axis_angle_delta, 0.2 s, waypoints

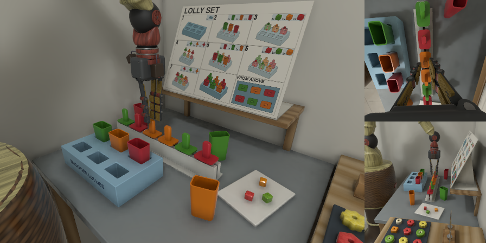R 537 3 126, 0 -1 -100, 99 -11 0, 24. Camera 74 -431 394, 75 51 -42, 57 -82 1

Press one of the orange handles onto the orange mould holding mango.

position: 0.1 0.0 -2.6
